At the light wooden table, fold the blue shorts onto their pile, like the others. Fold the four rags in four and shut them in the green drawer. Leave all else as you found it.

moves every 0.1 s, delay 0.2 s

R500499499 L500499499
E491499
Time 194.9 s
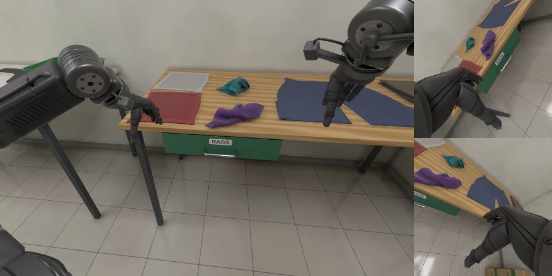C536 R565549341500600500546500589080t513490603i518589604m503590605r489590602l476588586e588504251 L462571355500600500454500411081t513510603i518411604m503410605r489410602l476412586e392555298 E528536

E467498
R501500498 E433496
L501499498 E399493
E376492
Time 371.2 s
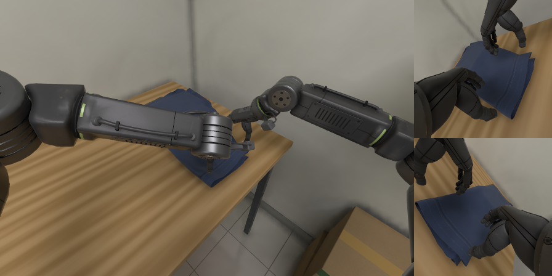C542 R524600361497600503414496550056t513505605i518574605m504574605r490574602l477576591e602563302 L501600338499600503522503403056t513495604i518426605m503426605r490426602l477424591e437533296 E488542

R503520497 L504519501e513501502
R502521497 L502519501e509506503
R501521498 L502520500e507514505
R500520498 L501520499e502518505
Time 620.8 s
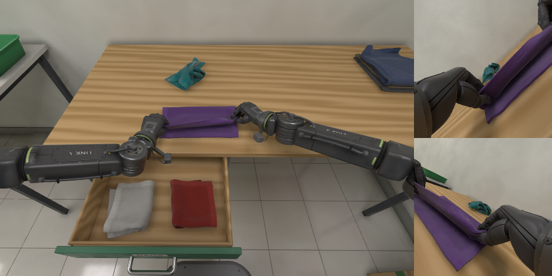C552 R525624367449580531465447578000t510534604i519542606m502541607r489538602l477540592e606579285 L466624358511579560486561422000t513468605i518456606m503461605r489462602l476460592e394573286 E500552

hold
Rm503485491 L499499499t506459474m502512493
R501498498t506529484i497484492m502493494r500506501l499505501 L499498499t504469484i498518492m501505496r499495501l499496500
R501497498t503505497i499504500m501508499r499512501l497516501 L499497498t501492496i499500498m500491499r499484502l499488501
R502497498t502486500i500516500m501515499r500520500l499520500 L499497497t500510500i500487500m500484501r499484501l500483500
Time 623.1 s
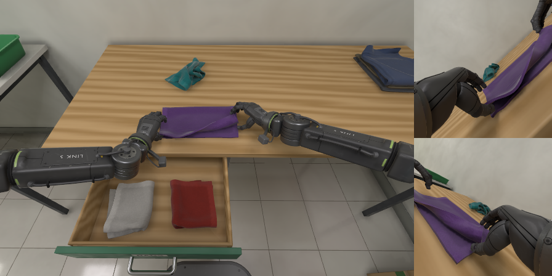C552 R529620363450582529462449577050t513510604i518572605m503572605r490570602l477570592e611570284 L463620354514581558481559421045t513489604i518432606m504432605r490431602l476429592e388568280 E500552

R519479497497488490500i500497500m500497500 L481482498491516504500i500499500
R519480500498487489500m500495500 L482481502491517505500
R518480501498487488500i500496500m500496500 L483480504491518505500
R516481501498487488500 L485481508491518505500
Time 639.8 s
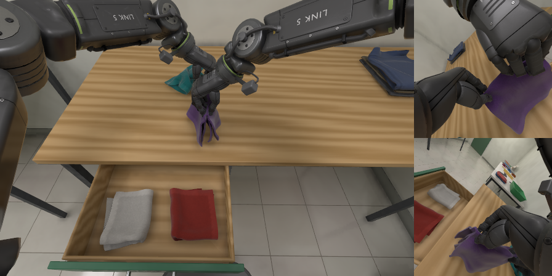C552 R500589340500600499400500508004t512527605i518543606m503544606r490538602l477540592e573510293 L500589366500600499400500494002t517468604i519452607m505456606r489462602l477460592e434530304 E500552

hold
hold
hold
R500500500
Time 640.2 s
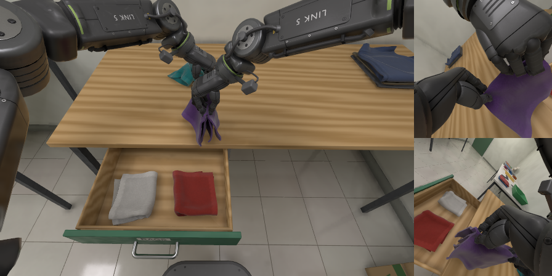C551 R500588343500600500400500508004t512527605i518543606m503544606r490538602l477540592e573512302 L500588369500600500400500494002t517468604i519452607m505456606r489462602l477460592e436532312 E500552

hold
hold
hold
hold
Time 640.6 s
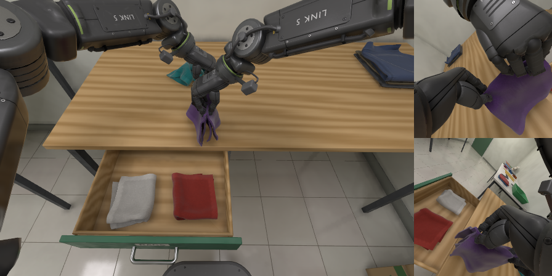C552 R500589341500600500400500508004t512527605i518543606m503544606r490538602l477540592e573511298 L500588367500600500400500494002t517468604i519452607m505456606r489462602l477460592e435531309 E500552

hold
hold
hold
hold
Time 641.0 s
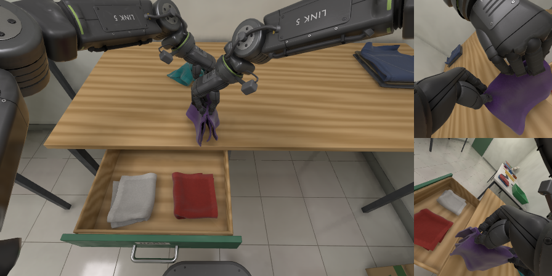C552 R500589341500600500400500508004t512527605i518543606m503544606r490538602l477540592e573511298 L500589368500600500400500494002t517468604i519452607m505456606r489462602l477460592e435531309 E500552

hold
R504500495 L504500495
R509500490 L509500489
R514499484 L514499484
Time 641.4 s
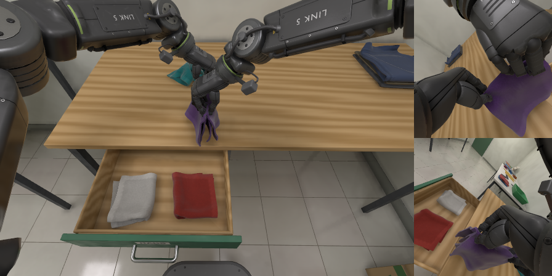C552 R500589341500600500400500508004t512527605i518543606m503544606r490538602l477540592e574511298 L500589368500600500400500494002t517468604i519452607m505456606r489462602l477460592e435531309 E500552

R517498481 L517499481
R518499479 L518499479
R520500478 L519499477
R521500476 L521499475
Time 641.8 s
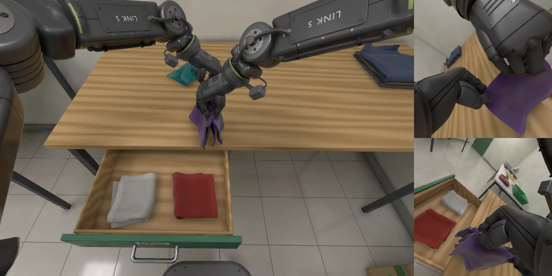C552 R505589336500600500400500508004t512527605i518543606m503544606r490538602l477540592e579508295 L505589363500600500400500494002t517468604i519452607m505456606r489462602l477460592e435528308 E500552

R522500473 L522499474
R523500472 L523500472
R523500471e525498482 L523500471
R523500470e529503482 L523501470
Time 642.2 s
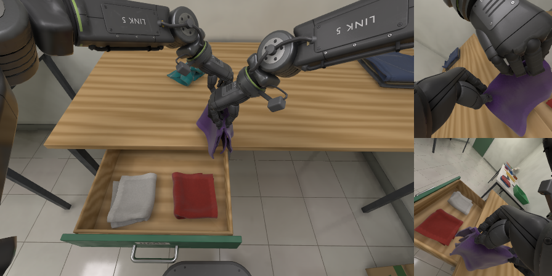C552 R512589328500600500400500508004t512527605i518543606m503544606r490538602l477540592e587506289 L512589354500600500400500494002t517468604i519452607m505456606r489462602l477460592e437523307 E500552

R523501469e532507481 L524501469
R525503467e534509479 L525503467
R526505465e534511476 L526505465
R526508463e538519475 L526508463
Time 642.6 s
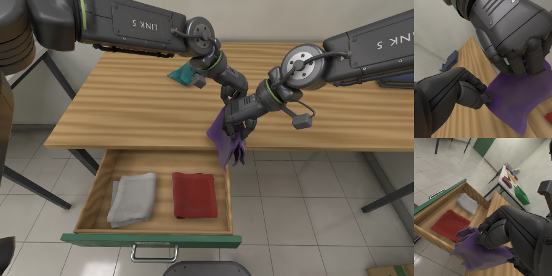C552 R521589318500600500400500508004t512527605i518543606m503544606r490538602l477540592e597507281 L521589344500600500400500494002t517468604i519452607m505456606r489462602l477460592e441519305 E500552

R525511463e541529475 L525511463
R523514466e540536477 L522514466
R519517471e535537480 L519516470
R513518478e524531487 L513517478
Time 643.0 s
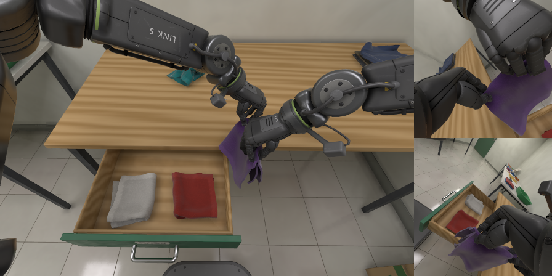C552 R530593305500600500400500508004t512527605i518543606m503544606r490538602l477540592e611515272 L530593332500600500400500494002t517468604i519452607m505456606r489462602l477460592e448514304 E500552

R506519484e515525495 L507519485
R502521490e506519503 L502522491
R499524494e503516508 L499524494
R499526496e500515511 L499526496
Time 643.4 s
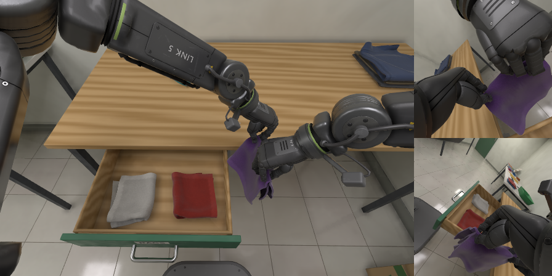C552 R534599298500600500400500508004t512527605i518543606m503544606r490538602l477540592e618525269 L534599325500600500400500494002t517468604i519452607m505456606r489462602l477460592e453515304 E500552

R499526497e499515512 L499526496
R500525497e500517510 L499525498
R499522498e500518509 L499522498
R499514498e501514505 L499514499
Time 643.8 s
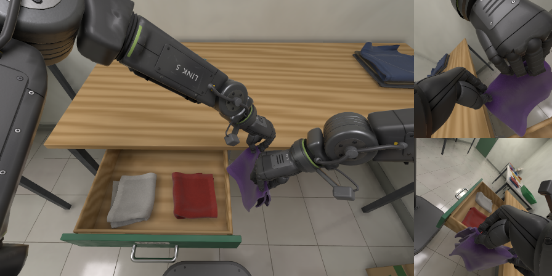C552 R535608297500600500400500508004t512527605i518543606m503544606r490538602l477540592e618530273 L535609323500600500400500494002t517468604i519452607m505456606r489462602l477460592e456519306 E500552

hold
R499501499
hold
hold
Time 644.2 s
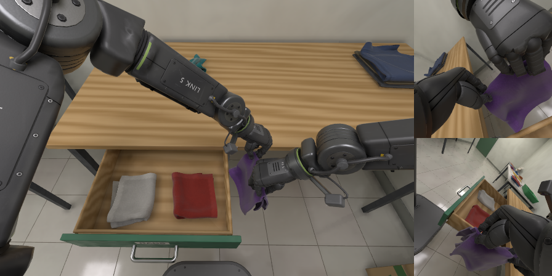C552 R535613297500600500400500508004t512527605i518543606m503544606r490538602l477540592e618534274 L535614323500600500400500494002t517468604i519452607m505456606r489462602l477460592e457522307 E500552

hold
hold
hold
R498499499 L498499499
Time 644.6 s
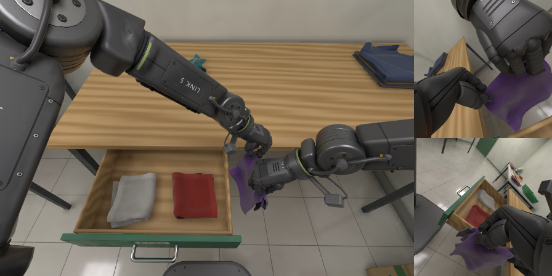C552 R535613297500600500400500508004t512527605i518543606m503544606r490538602l477540592e618534274 L535613323500600500400500494002t517468604i519452607m505456606r489462602l477460592e457522307 E500552

hold
hold
hold
hold
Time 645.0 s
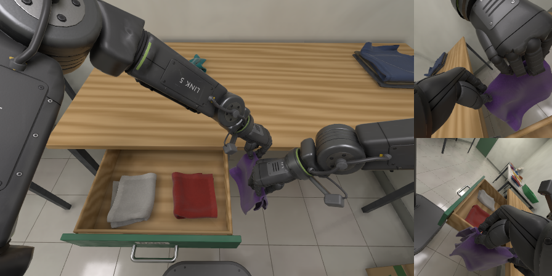C552 R534613297500600500400500508004t512527605i518543606m503544606r490538602l477540592e618534274 L534613323500600500400500494002t517468604i519452607m505456606r489462602l477460592e457521307 E500552

R497503498 L498503499
R495507498e497506507 L495507499
R493511498e496509510 L493511499
R491512499e495510512 L491512499
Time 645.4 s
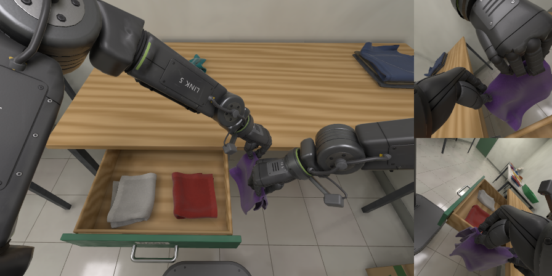C552 R534614297500600500400500508004t512527605i518543606m503544606r490538602l477540592e617534275 L534614323500600500400500494002t517468604i519452607m505456606r489462602l477460592e457522307 E500552

R490511499e493511513 L490512498
R488511499e493511514 L488511498
R486509498e493517513 L486509499
R482508498e500539507 L483508499
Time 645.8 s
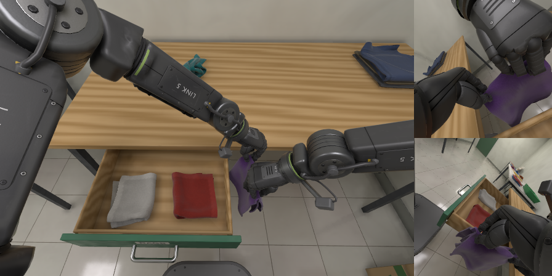C552 R531618297500600500400500508004t512527605i518543606m503544606r490538602l477540592e616538279 L531618323500600500400500494002t517468604i519452607m505456606r489462602l477460592e455524308 E500552

R480507498e506563498 L480507499e491504502
R479507499e505578492 L478507499e479507503
R479506499e498582489 L476506499e476508503
R478506500e489577490 L475505500e474508502
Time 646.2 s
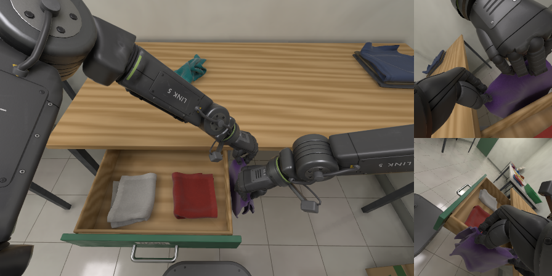C552 R525621296501600499400501507004t512527605i518543606m503544606r490538602l477540592e616556281 L526622323500600500400500494002t517468604i519452607m505456606r489462602l477460592e451525309 E500552

R476507500e482570492 L473506499e477506501
R476508500e478561494 L474507499e478507501
R476508499e475552496 L474509499e478508500
R475508499e473545497 L474509499e478509500
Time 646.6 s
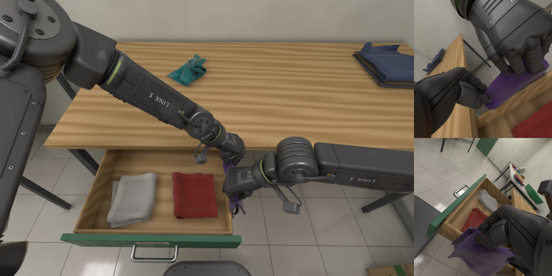C552 R518624297501600499400501508004t512527605i518543606m503544606r490538602l477540592e611580278 L517624323500600500400500494002t517468604i519452607m505456606r489462602l477460592e442528309 E500552

R475508499e472539499 L474509499e477509499
R474509499e471534500 L474509499e477510499
R474510499e472529500 L474510499e477511498
R475510498e473525501 L474511499e477512498
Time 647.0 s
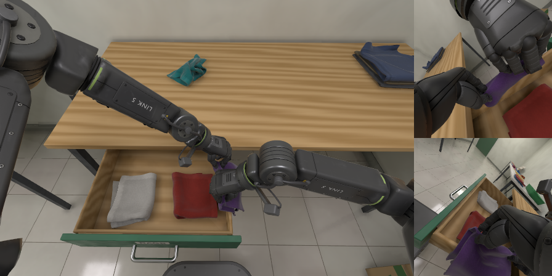C552 R509627297501600499400501508004t512527605i518543606m503544606r490538602l477540592e601595277 L508627323500600500400500494002t517468604i519452607m505456606r489462602l477460592e434530309 E500552

R476510499e474521501 L475512499e477513497
R476511499e476519501 L475513500e477515497
R477512499e477516501 L476514500e478516496
R478513499 L477514500
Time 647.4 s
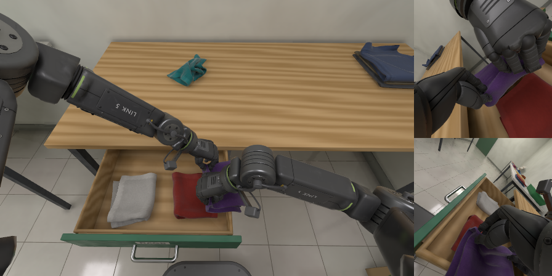C552 R501630297501600499400501508004t512527605i518543606m503544606r490538602l477540592e592603278 L499631323500600500400500494002t517468604i519452607m505456606r489462602l477460592e426534308 E500552

R479513499 L478514499
R480512499 L480513499
R481512499 L482512499500500498500
R482512498500500498500 L484511499500500495500
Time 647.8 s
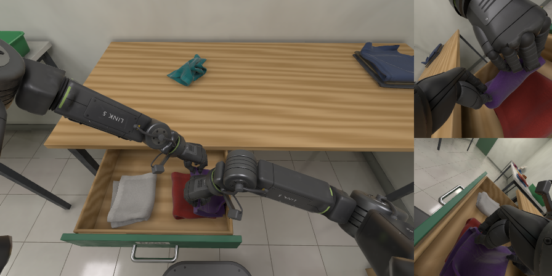C552 R493635297501600500400501508004t512527605i518543606m503544606r490538602l477540592e585607278 L491636323500600500400500494002t517468604i519452607m505455606r489462602l477460592e419540306 E500552

R483512499500500496500e477510500 L485511499501500493500
R484511499500500494500e473511500 L485510499501500492500
R485510499500500493500e473510499 L486509499501500492500
R486509499500500493500e475508501 L487508499501499492500
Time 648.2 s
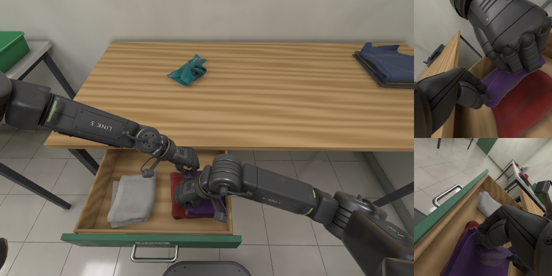C552 R487640297504600499400504508004t512527605i518543606m503544606r490538602l477540592e577611279 L486640323506600500400506494002t517468604i519452607m505455606r489462602l477460592e408550302 E500552

R488509499500500493500e477506501 L490508499501499493500
R489508499500500494500r501496498e480505501 L491507499501499494500
R491507499500500495500e482503501 L492506500501500495500
R492506499500500496500e485502501 L494505499500500495500
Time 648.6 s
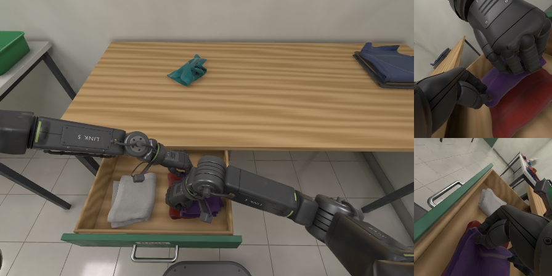C552 R482643297512599499401512507004t512527605i518543606m503543606r490538602l477540592e569613279 L482643323515599501401515493002t517468604i519452607m505455607r489462602l477460592e400560295 E500552

R496504499500500497500 L497503499i496529485
L499501499500500498500
hold
hold
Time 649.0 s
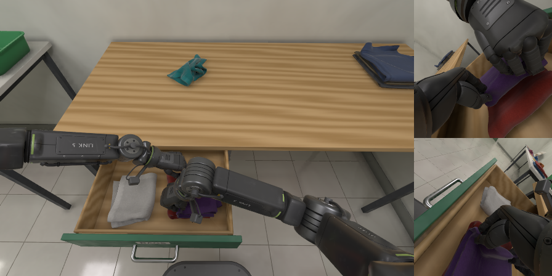C552 R480645297517599498402517507004t512527605i518543606m503543606r490537602l477540592e565614279 L480645323521598501402521494001t517467604i519452607m505455607r489462602l477460592e397565291 E500552

hold
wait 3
R502500500 L502500499
hold
hold
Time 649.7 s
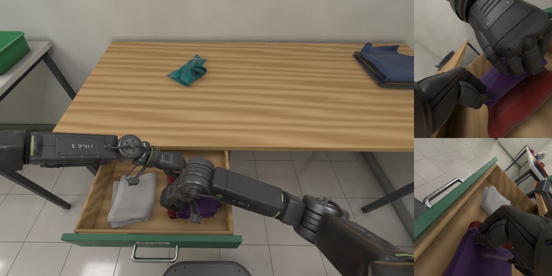C552 R480645297517599499402517507004t512527605i518543606m503543606r490537602l477540592e565614279 L480645323521598501402521494001t517467604i519452607m505455607r489462602l477460592e397565291 E500552

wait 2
Rt507543475i497477487m501488493r501498499l499501500 Lt501464477i496527486m499513492r500499500l500499500
Rt504528488i499491495m500499497r499507501l499505501 L500499499t499479490i498512495m499503496r499491501l499495501
R500499499t502502498i500510500m500512500r498521502l498519501 Lt496504499i499495498m498489498r499481501l498482501
Rt501489499i500519500m500516500r499523501l500521500 Lt495517500i499486498m498486499r500477500l500476500
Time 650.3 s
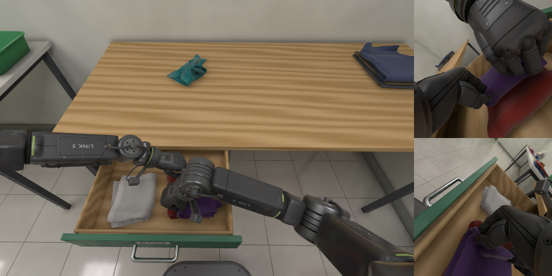C552 R480645297517599499402517507004t512527605i518543606m504544606r490539602l477542592e566614279 L480645323521598501402521494002t518467604i519451607m506454607r489460603l477458592e397565291 E500552

Rt501485499i499519499m500515499r501517499l500517499 Lt495520501i499485498m499485499
Rt500484500i499515499m500513499r501509499l501507499 Lt496519500i499487498m499488499r501490499l502491499
Rt500494500i499506499m500506499r501505499l501505499 Lt499507500i500495500m500494500l501497499
Rt500499500i500501500m500502500 Lt500501500i500500501m500499500
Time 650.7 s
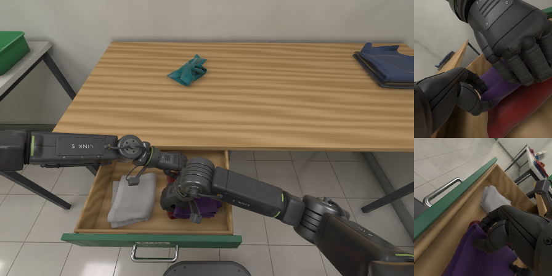C552 R480645297517598499402517507035t513515604i518564605m503562605r489562602l476562592e565614279 L480645323521598501402521494036t513485604i517436605m503437605r489437603l476436592e397565291 E500552

Rt500502500i500498500r500501500 Lt501497501i500502501
L500499499t500498500l500499500
R500499499
R499499499 L499498499
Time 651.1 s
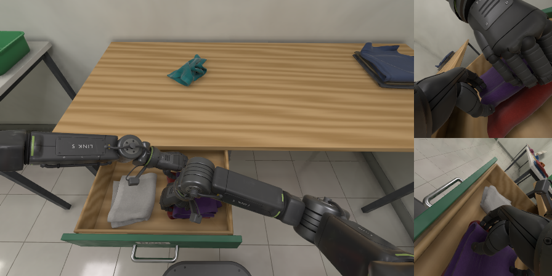C552 R480645297517598499402517507037t513514604i517564605m503564605r490564602l477565592e565614279 L480645323521598501402521494037t513486605i517436606m503436605r490436602l477435592e397565291 E500552

hold
R499499499 L499498500
hold
hold
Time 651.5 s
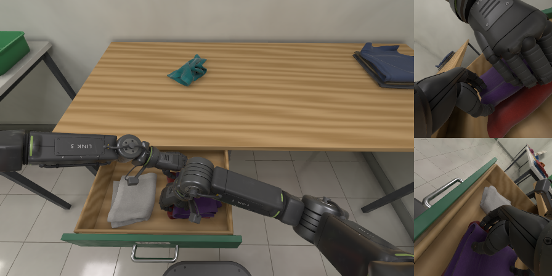C552 R480645297517598499402517507036t513515604i517564605m503564605r490564602l477566592e565614279 L480645323521598501402521494037t512485604i517436606m503436605r490436602l477434592e396565291 E500552

R500499500 L500499499
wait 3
R503493499500500502500 L499494499
R505487499501500505500 L498489499
R508482500501500507500 L496483499
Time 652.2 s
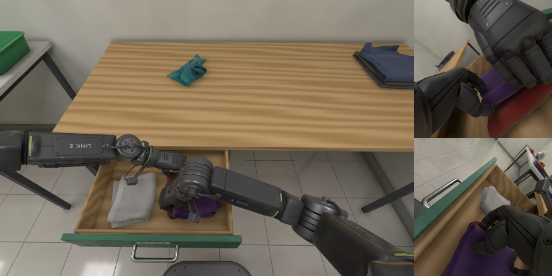C552 R479645297517599499402517507036t513515604i517564605m503564605r490564602l477566592e565614279 L479645323521598501402521494037t512485604i517436606m503436605r490436602l477434592e396565291 E500552

R511480500501500508500 L496481499
R513479500500500508500 L495478499
R516480499500500507500 L494477499
R520481499500500505500e525491502 L492474499500500502500
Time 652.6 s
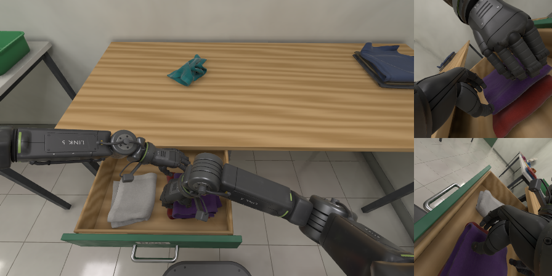C552 R482638297508600500401508508036t513515604i517564605m503564605r490564602l477566592e570613278 L477638324521598501402521494037t512485604i517436606m503436605r490436602l477434592e394560289 E500552

R524481499501500504500e529488503 L491473500500499504500
R528482500501500503500e533486502 L490470501500499505500
R532482499500500503500e534487497 L489469502499498505500
R535483499500500503500e536486493 L487469503499498506500
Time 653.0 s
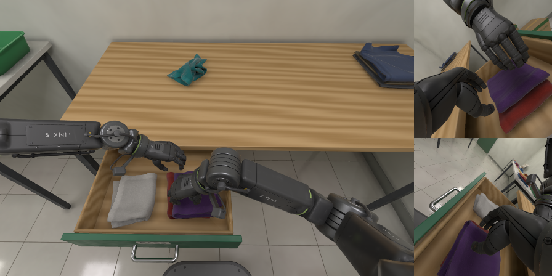C552 R490631297502600500400502508036t513515604i517564605m503564605r490564602l477566592e580610278 L474629324518598502402518493036t512485604i517436606m503436605r490435602l477434592e391552287 E500552

R536482499500500504500 L486470504499498506500
R536482499500500504500 L486472504500497505500e494484490
R536481499500500503500 L485473504500495504500e489491485
R535480499500500503500 L484475505500491502500
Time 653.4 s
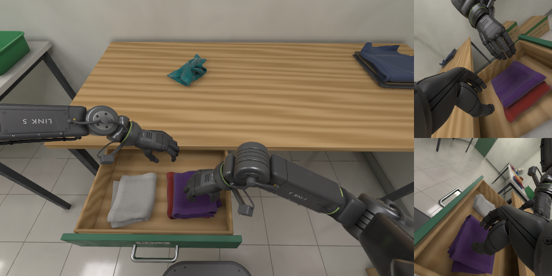C552 R502625297497600501400497508036t513515604i517564605m503564605r490564602l477566592e593605275 L469619325511599501401511490036t512485604i517436606m503436605r490435602l477434592e389544284 E500552

R535480500500500503500 L482476506500488500500
R535480500500500503500 L482479507500487499500e487500480
R536480502500500503500 L481479507500486499500
R534479502500499503500 L481480508500486499500
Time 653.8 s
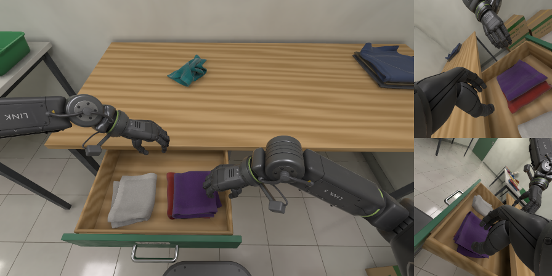C552 R514619298493600501401493508036t513515604i517564605m503564605r490564602l477566592e605598270 L463611328510599503403510478036t512485604i517436606m503436605r490435602l477434592e384542277 E500552

R533479503500500503500 L481480509501486499500
R530480503500500503500 L481482510501487499500
R527480504500501504500 L481484510501487499500
R525480506500502504500 L482486510500488499500
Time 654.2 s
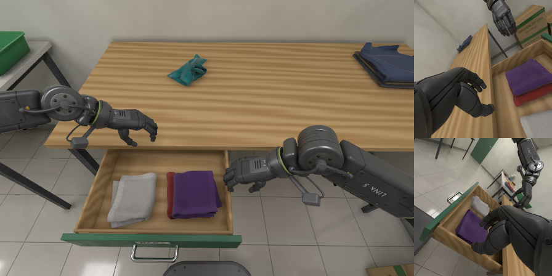C552 R525611299489599501401489508036t513515604i517564605m503564605r490564602l477566592e616588263 L456604331511599505408512462036t512485604i517436606m503436605r490435602l477434592e380541271 E500552

R523480509500503504500 L482487510500488499500
R520481512500503504500 L483488510501489499500
R518482514500503504500 L483490509501489500500
R516483514501502503500 L484492509501490500500
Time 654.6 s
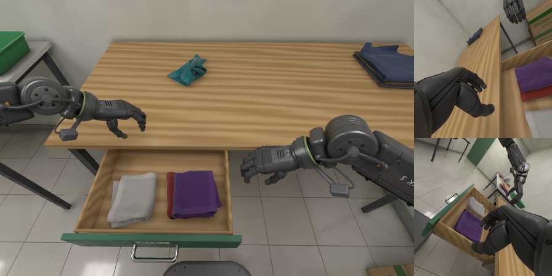C552 R533604302484599502402484511036t513515604i517564605m503564605r490564602l477566592e622580258 L449599335511599507415513449036t512485604i517436606m503436605r490435602l477434592e378541266 E500552

R514484514501502503500 L486494508500491500500
R511486513501502502500 L488495507500493499500
R509488511500502502500 L489496506500494499500
R506492507 L492497504
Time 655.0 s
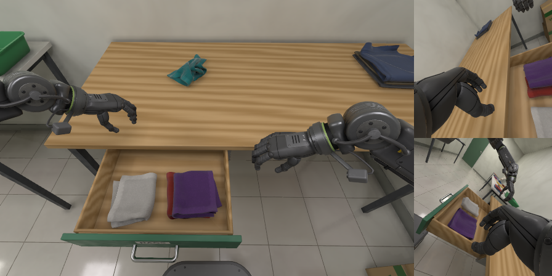C552 R538598307481598503403480513036t513515604i517564605m503564605r490564602l477566592e623576257 L444597338511599508421514440036t512485604i517436606m503436605r490435602l477434592e377541264 E500552

hold
hold
hold
hold
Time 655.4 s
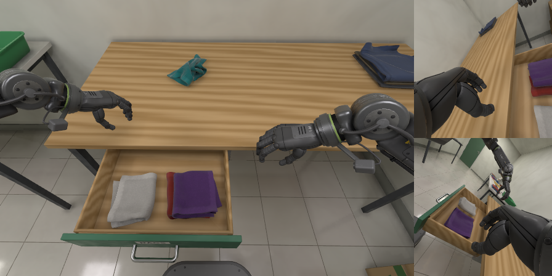C552 R540596309480598503403479514036t513515604i517564605m503564605r490564602l477566592e624576257 L442596340511599509424514437036t512485604i517436606m503436605r490435602l477434592e377542263 E500552

R499498499501500502500
R495494500501498505500e500498502
R489488500502496510500e499498504
R482481502503493515500e499498507
R476473504505492521500e498498509
R473464508507493527500e497497511
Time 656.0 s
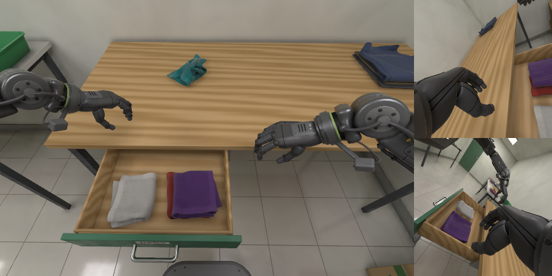C552 R536593310470595504405470510036t513515604i517564605m503564605r490564602l477566592e624575258 L442596340511599509424514437036t512485604i517436606m503436605r490435602l477434592e377542263 E500552

R473455514508496532500e497497512
R475448522509501535500e497495513
R480443532509507536500e496494515
R487442544508515535500e495493516
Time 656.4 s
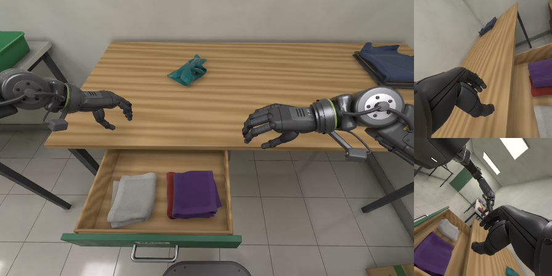C552 R526578314439578509421438500036t513515604i517564605m503564605r490564602l477566592e623574263 L442596340511599509424514437036t512485604i517436606m503436605r490435602l477434592e377542263 E500552

R496446556507522532500e495492517
R505456567503529527500e495490517
R515470575499535519500e494489518
R522487578494538509500e494487518
